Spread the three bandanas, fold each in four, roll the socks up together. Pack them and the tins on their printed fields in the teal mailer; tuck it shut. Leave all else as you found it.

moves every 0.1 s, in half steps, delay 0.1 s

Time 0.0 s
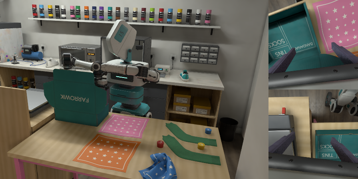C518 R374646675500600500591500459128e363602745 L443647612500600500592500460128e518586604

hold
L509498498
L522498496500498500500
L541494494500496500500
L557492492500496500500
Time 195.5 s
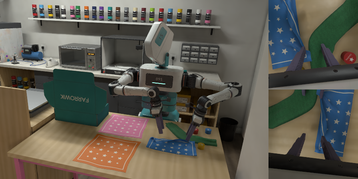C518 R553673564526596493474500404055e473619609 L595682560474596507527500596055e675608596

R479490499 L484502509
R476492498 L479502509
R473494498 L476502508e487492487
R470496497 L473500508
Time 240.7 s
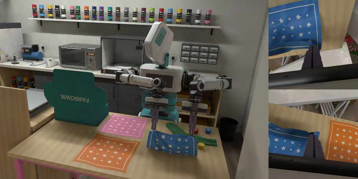C518 R534647518489581443402500518002e485597606 L583647504489591459596500474002e648594578

R492524466 L490524464
R490524467 L492522466
R493520470 L494522472500500500500
R493516475 L492518476
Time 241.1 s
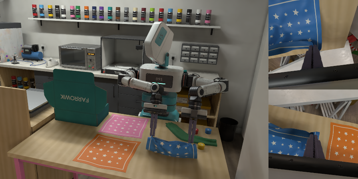C518 R532653510489581443402500518002e489601605 L581653496489591459596500474002e642597575

R497512482 L494512482
R497508490 L496508488
R498504494
hold
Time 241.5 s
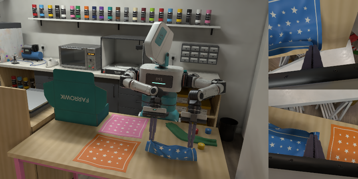C518 R531656506489581443402500518002e492603604 L579656492489591459596500473002e638599574

hold
hold
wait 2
R501504502 L500504500
R502510503 L501510502
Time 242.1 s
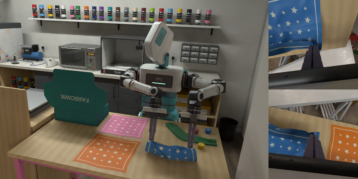C518 R531656505489581442402500518002e492604604 L579656492489591459596500473002e638599574

R502518506 L502518506
R503522508 L502522509
R504526509 L503528513
R505530514 L504530515
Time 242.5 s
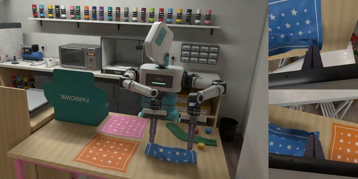C518 R531660507489581442402500518002e491605604 L580660493489591459596500474002e639600574

R506530518 L505528519500502500500
R507528522 L507528522
R509524526 L508526527e524502509
R508522527 L507522530e526498511
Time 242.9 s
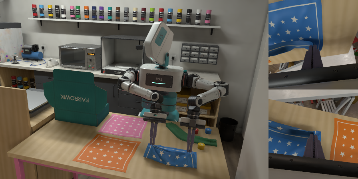C518 R533666511489581442402500518002e489608605 L581667497489591459596500473002e644602575

R507522530 L507520530
R509522531 L509520531
R509520531 L510520533
R509518531 L510518533
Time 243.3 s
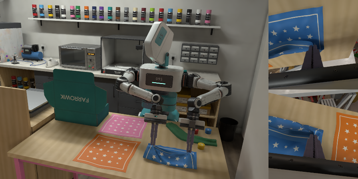C518 R535671518489581442402500518002e485609605 L583671504489591459596500473002e649603577

R509516531 L509516531
R507516530 L507516532
R508514527 L507516530
R508514527 L508514527
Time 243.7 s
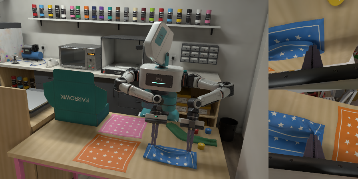C518 R536675524489581442402500518002e483610606 L585675511489591459596500473002e654604580

R507512525 L508512524
R505510519 L506510521
R504508515 L504506515
R503506510 L503504510
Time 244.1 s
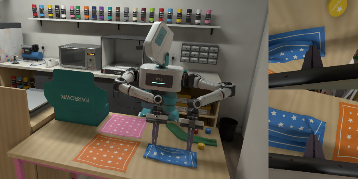C518 R538677529489581442402500518002e481611606 L586677516489591459596500473002e658605581

L502504506
hold
hold
hold
R502502503 L501502504
